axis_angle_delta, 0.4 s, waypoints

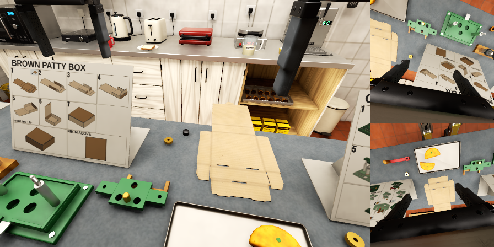R 311 -140 349, 0 0 -100, 0 100 0, 110. L 452 255 339, 0 0 -100, 0 100 0, 110. Base. Camera 126 9 427, 79 8 -61, 10 -99 0

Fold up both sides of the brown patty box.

right position: 2.3 -1.4 -4.5; rotation: 0.70 0.12 -0.71 0.7; gripper: 7.0
left position: 0.1 -3.8 -3.6; rotation: 0.00 0.01 -1.00 0.5; gripper: 7.0
base: 0.0 0.0 0.0
